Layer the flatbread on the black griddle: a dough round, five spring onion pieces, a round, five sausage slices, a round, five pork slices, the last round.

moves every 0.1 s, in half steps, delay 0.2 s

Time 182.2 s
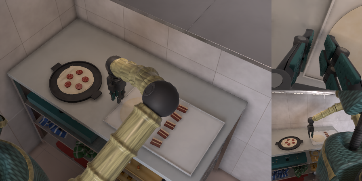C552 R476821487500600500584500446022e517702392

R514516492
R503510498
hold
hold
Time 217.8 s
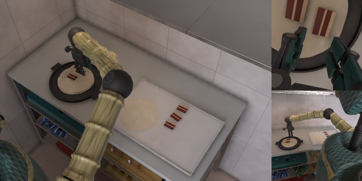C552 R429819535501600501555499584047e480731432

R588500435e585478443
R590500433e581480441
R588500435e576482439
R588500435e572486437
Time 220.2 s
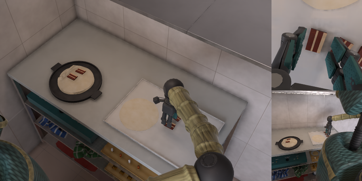C552 R538824455500600500555500584047e553724343

hold
hold
R499498498
hold
hold
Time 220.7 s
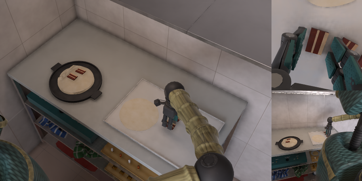C552 R538827455500600500555500583047e553726343

hold
R496500501
hold
R498498501
R500498500
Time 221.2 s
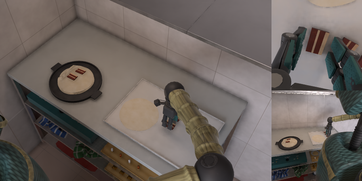C552 R538827455500600501555500583047e553725343

hold
R500504500500500500494
R500514503
R500520503e503514508
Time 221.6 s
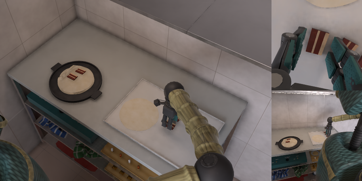C552 R538827455500600501555500583047e553725343

R500522503e504514505
R500518500e502510506
R500510500e501506504
R498504501
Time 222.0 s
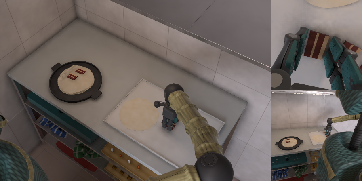C552 R538831455500600500555500583041e554727344

hold
hold
R500504500498500501490
hold
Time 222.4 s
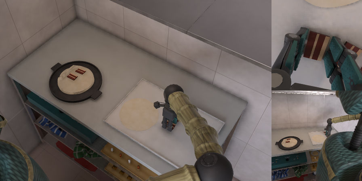C552 R538832455500600501555499583041e554728344

R499504498500500500489
R498504497
R498502497
R497494500
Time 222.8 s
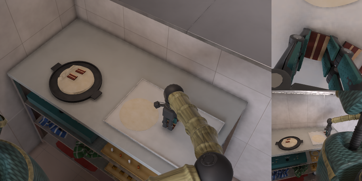C552 R538832455501600501555499583031e554728344

R497484500
R494470502
R488464507
R480466513e495488506
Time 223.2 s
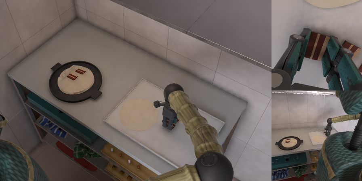C552 R538829455500600500555500583032e554727344

R477472515
R485484509
hold
hold
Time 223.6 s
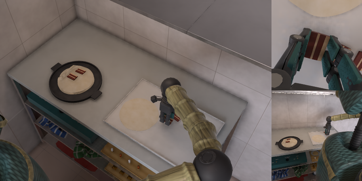C552 R534823458500600500555500583032e552724345

hold
R479496509
R457492520
R432488532e483488543
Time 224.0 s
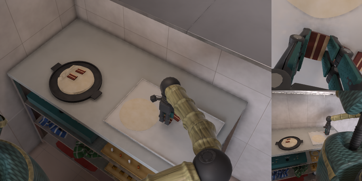C552 R533823458500600500556500583032e552724345

R413486541e477486555
R404486546e472484565
R401488548e466482571
R400492547e465486572
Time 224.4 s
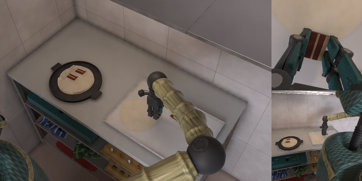C552 R517820465500600500555500583032e548721354

R400494547e462488572
R400496547e458490573
R400498547e455492573
R400498547e452492572
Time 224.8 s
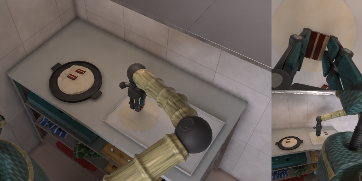C552 R495819476500600500555500583031e541717370

R401500548e450496573
R401500548500498500500e448500573
R400500547e444502571
R400498547e440498566
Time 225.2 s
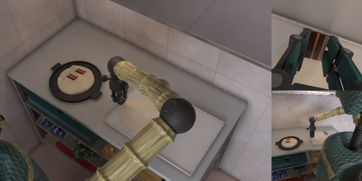C552 R473818486500600500555500583031e530715387

R400498547e437502566
R400500547e436506564
R401502548e433508564
R401500548e431508561
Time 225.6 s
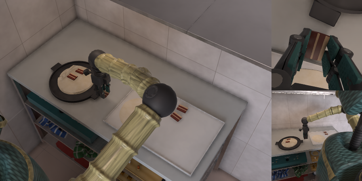C552 R452818497500600500555500584031e516716402

R400498547e427510559
R400498547e424512556
R401500546e423514554
R404506546e421516551
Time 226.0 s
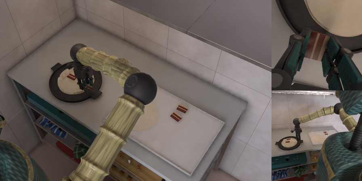C552 R430818507500600499555500584031e501718416

R407512543e423522547
R424522536e436528539
R447530526e453530531
R473532514
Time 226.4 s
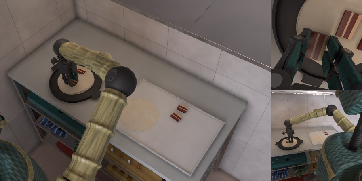C552 R409820517500600499555501584031e483722428

R491528505
R500514500
R502504499
hold
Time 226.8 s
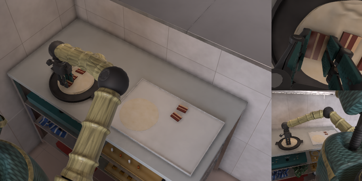C552 R404827520500600500555500584031e476727433

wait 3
R502500499
hold
hold
R500500500
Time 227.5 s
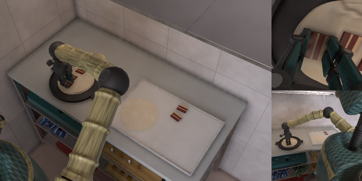C552 R404827520500600500555500584031e477727433

hold
R500500500500500500510
hold
hold
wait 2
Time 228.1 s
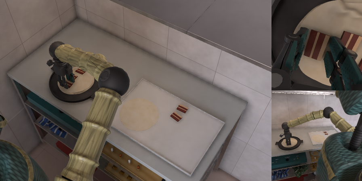C552 R404827520500600500555500584042e477727433

hold
R504480499
R516460495
R547458482500502500500e542472473
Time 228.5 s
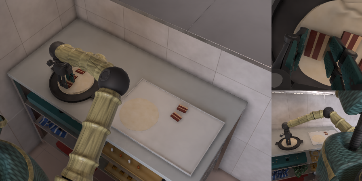C552 R404827520500600500555500584042e477727433

R580470469500504500500e568474460
R599484464500504500500e580478453
R603492464500504500500e581482451
R604498461498504501500e578486447
